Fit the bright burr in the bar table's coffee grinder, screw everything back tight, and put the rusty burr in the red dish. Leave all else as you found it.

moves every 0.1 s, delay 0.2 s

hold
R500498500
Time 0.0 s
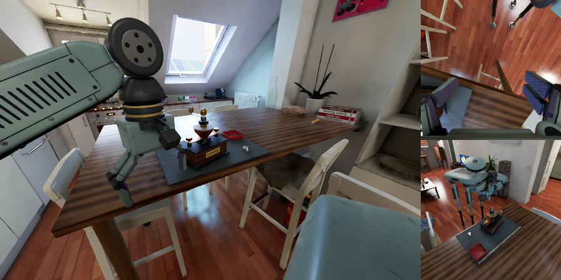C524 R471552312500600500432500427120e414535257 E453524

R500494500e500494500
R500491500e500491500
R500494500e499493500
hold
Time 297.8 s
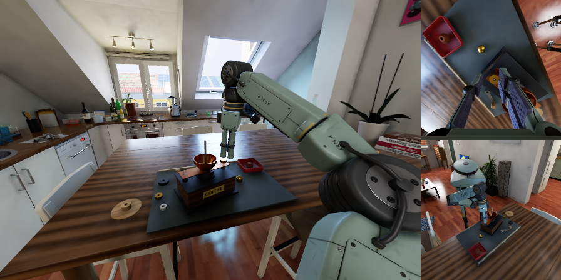C518 R516547366495599512468509406032e557535293 E513519

R478461490520472502500
R470469489518463496500
R463478489516458491500
R458486489515456487500
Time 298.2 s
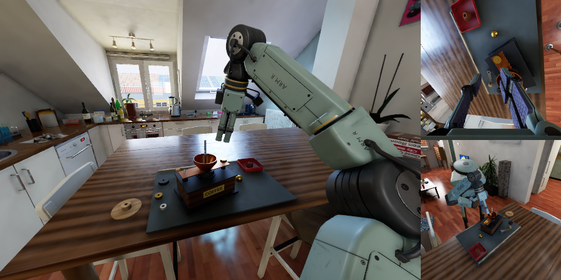C518 R509529363483593532498532405038e559534291 E513519

R457491488515454484500e489503515
R456496487516454483500e489505517
R455502486516454482500e489506517
R455506486516455481500e488506517
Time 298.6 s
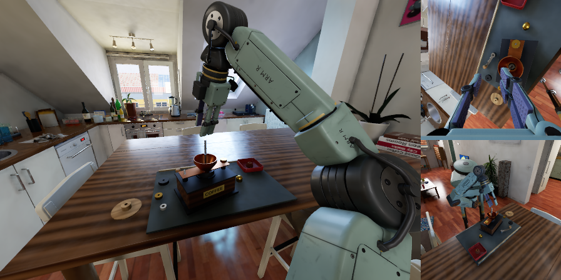C518 R491524358478589540561544435038e556534294 E513519

R456510486516457481500
R456514485517457481500
R458518486512458480500
R461523489504461478500
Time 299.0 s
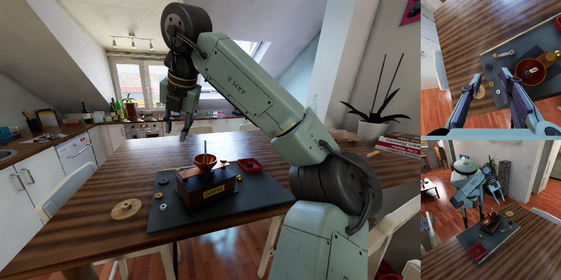C518 R472527352475585546596529498038e550536301 E513519

R469524493496471480500
R481522497491482485500e472500516
R491522499492492491500e484506513
R497527500496497497500
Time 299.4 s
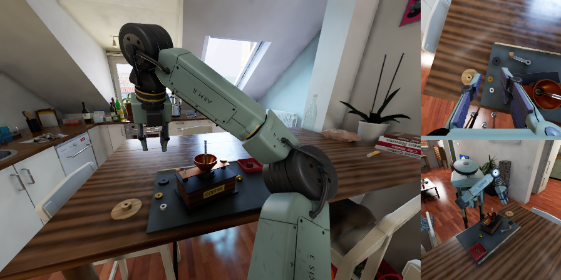C518 R457536348479591536588502547038e541536309 E513519

R500536500
R501546500
R501551501
R500549501
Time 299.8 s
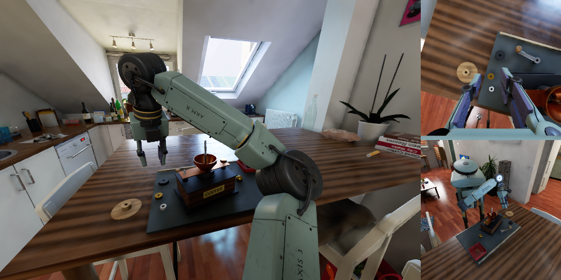C518 R455550348483594530586500551038e539541313 E513519

R500541500e510522506
R500529499e506517505
R501516500
hold
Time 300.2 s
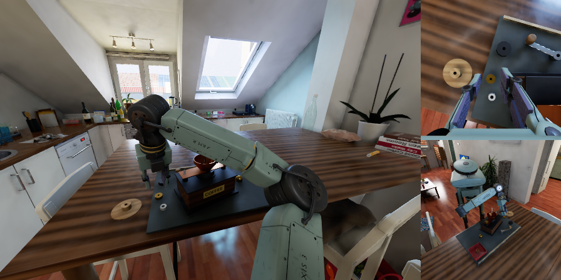C518 R455569348483594530586500551038e545552316 E513519

hold
hold
hold
hold
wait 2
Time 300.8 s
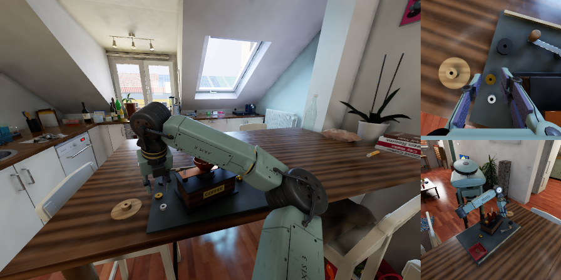C518 R456572348482594530586500551038e547554316 E513519

R499505499499500499500
R499509499
R500512499
R501513500
R500512500
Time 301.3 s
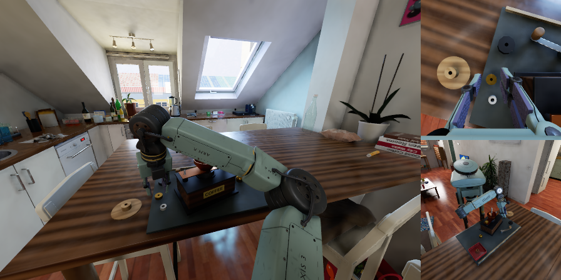C518 R455574348483594529586500551038e546555316 E513519

R499508500
R500504500
hold
hold
